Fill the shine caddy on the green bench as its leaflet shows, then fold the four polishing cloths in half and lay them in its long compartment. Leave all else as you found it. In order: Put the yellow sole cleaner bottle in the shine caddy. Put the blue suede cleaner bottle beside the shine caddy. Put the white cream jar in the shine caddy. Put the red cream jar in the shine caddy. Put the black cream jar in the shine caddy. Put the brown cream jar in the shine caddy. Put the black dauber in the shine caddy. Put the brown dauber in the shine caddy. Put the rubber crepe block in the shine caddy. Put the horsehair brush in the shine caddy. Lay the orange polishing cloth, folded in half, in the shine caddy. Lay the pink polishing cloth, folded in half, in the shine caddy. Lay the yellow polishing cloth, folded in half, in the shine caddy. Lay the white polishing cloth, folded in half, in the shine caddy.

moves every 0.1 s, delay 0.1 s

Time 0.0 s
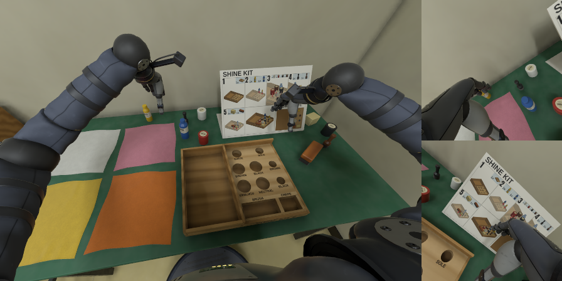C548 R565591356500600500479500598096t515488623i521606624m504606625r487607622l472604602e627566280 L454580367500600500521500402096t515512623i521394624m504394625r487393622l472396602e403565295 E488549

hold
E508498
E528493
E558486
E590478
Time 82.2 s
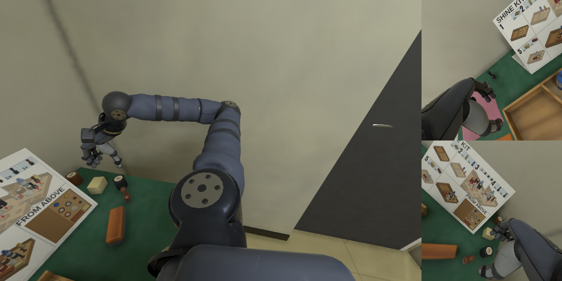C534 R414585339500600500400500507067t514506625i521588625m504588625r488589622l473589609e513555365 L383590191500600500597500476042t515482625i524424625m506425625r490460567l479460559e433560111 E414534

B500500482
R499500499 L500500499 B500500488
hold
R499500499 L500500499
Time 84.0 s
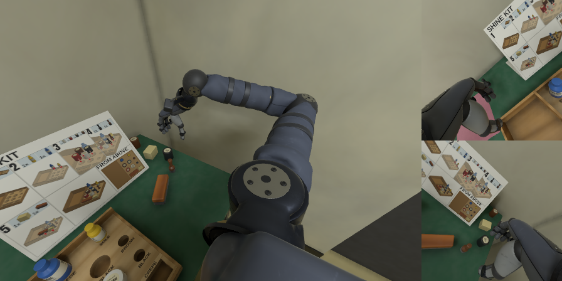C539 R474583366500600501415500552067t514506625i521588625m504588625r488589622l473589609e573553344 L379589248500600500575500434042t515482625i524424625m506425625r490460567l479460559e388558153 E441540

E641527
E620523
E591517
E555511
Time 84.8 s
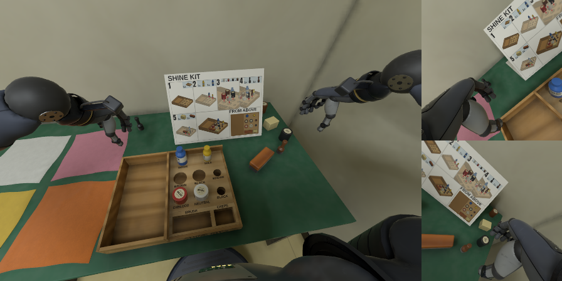C548 R582580342500600500479500598067t514506625i521588625m504588625r488589622l473589609e634549256 L431585330501600500504500400042t515482625i524424625m506425625r490460567l479460559e368555258 E488549

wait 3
Rt500498500i500502501m500501500r500499500
Rt500493500i501508501m500505500r500487498l500496501
Rt501487499i502510500m501512500r501463483l503471499
Rt501485498i502514498m502515500r502454458l507451479
Rt501489498i502510498m502513500r502469453l506458455
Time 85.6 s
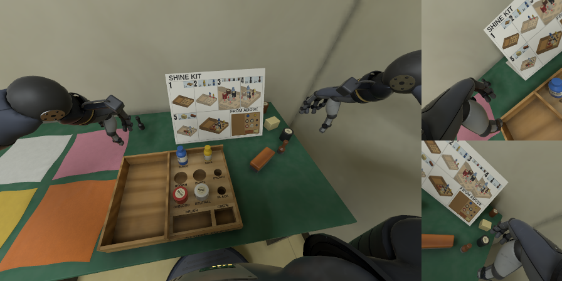C548 R582580342500600500479500598086t515496624i522597626m505597626r488561612l475569611e635549255 L431585330501600500504500400042t515482625i524424625m506425625r490460567l479460559e368555258 E488549

Rt500494499r502488468l503481455
Rl499500473
Rr500500498l500502492
Rr500501495l500501496
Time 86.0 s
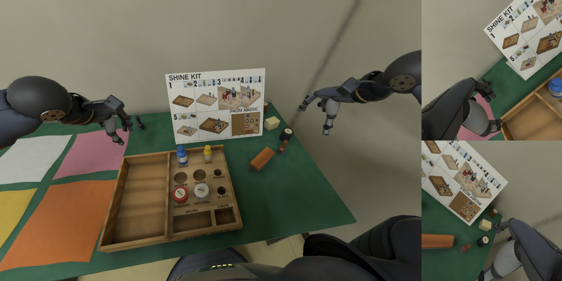C548 R582580342500600500479500598096t515488623i524605624m506606626r490539571l479538562e635549255 L431585330501600500504500400042t515482625i524424625m506425625r490460567l479460559e368555258 E488549

Rt500503501i500494501m500497500
R501502502t500511501i500485501m500488499
R501505505500499500500t500512501i500485501m500489500
R502508509500498500500t500513500i500490500m500488500
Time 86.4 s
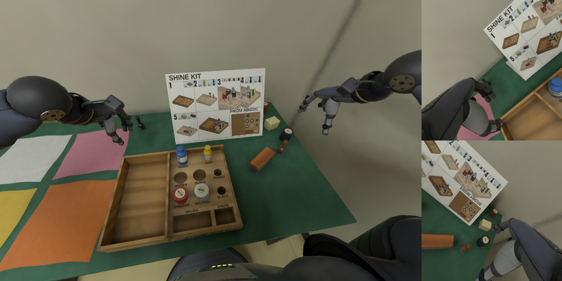C548 R582580342500600500479500598093t515492624i524598625m506602625r490540567l479539559e635549256 L431585330501600500504500400042t515482625i524424625m506425625r490460567l479460559e368555258 E488549

R502511512500497500500t500504500m500495500
R503515515500497500500t500504500i500499500m500495500
R504517518500497500500t500504500i500499500m500499500
R505520521500496500500t500512500i500496500m500496500r500500498l500501499
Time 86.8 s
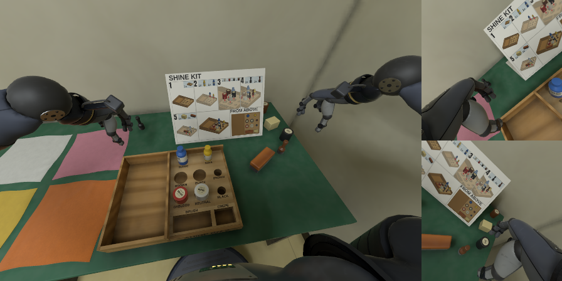C548 R583586348500600500475500597071t515503624i524588625m506590625r490540566l479539559e634550260 L431585330501600500504500400042t515482625i524424625m506425625r490460567l479460559e368555258 E488549

R505523524500495500500t500503500i500498500m500498500r500500499l500501500
R505524526500495500500t500498500i500501500r499500500l500500501
R505524526500495500500r500500501
R505524525501495500500
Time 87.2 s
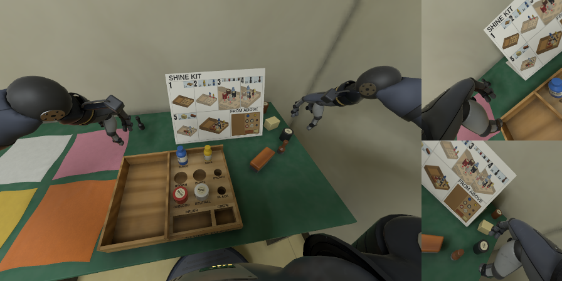C548 R586596359500600499468501595065t515507625i524587626m506588625r490540566l479539560e632552268 L431585330501600500504500400042t515482625i524424625m506425625r490460567l479460559e368555258 E488549

R505525523501496500500
R504527520501497500500
R502530516
R501529510500499500500
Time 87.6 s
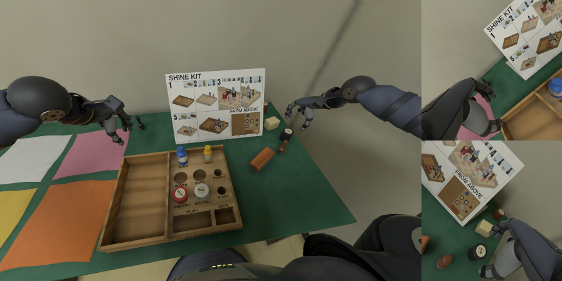C548 R587607368500600500463500593067t515506624i524588625m506588625r490540566l479539560e630556274 L431585330501600500504500400042t515482625i524424625m506425625r490460567l479460559e368555258 E488549

R501526505
R500523502
R500519501
R500514500
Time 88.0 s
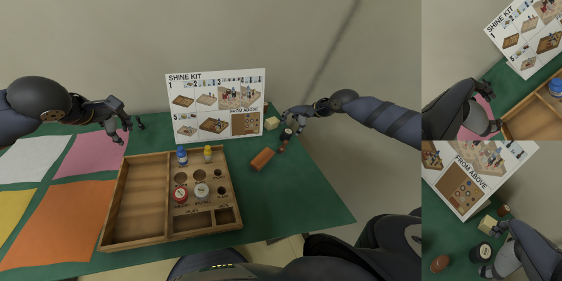C548 R588618370500600500462500593067t515506624i524588625m506588625r490540566l479539560e629558277 L431585330501600500504500400042t515482625i524424625m506425625r490460567l479460559e368555258 E488549

R500510500
R500506500
hold
hold
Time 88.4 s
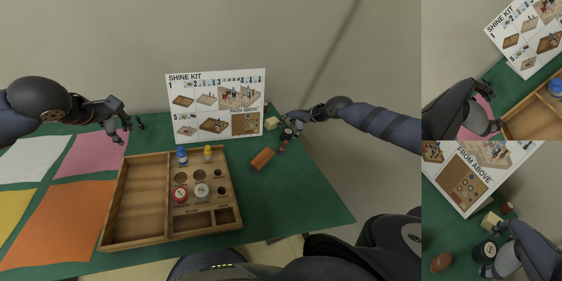C548 R588622371500600500462500593067t515506624i524588625m506588625r490540566l479539560e629558277 L431585330501600500504500400042t515482625i524424625m506425625r490460567l479460559e368555258 E488549

hold
Rt500505500i500495500m500495500
hold
Rt500505500m500495500
Rt500504500i500495500m500495500
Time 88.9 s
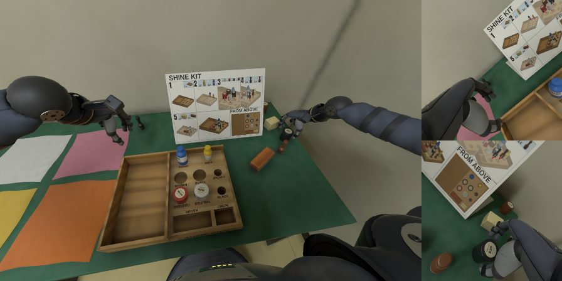C548 R588622371500600500462500593058t515510624i524583625m506583625r490540566l479539560e629558277 L431585330501600500504500400042t515482625i524424625m506425625r490460567l479460559e368555258 E488549

Rt500504500i500495500m500495500
Rt500504500i500495500m500495500
Rt500504500i500495500m500495500
Rt500504500i500495500m500495500
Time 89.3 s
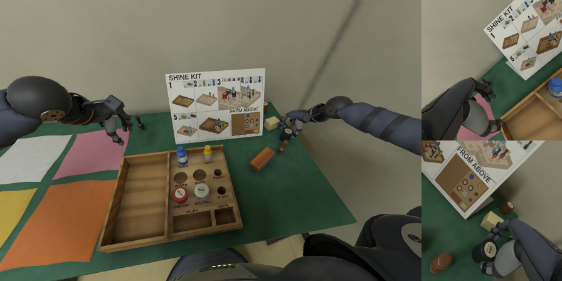C548 R588622371500600500462500593049t515514624i524578626m506578625r490540566l479539560e629558277 L431585330501600500504500400042t515482625i524424625m506425625r490460567l479460559e368555258 E488549

Rt500504500i500495500m500495500
Rt500499500i500495500m500495500
Ri500497500m501500500
Rt500506499m500498499r500500499l500500499
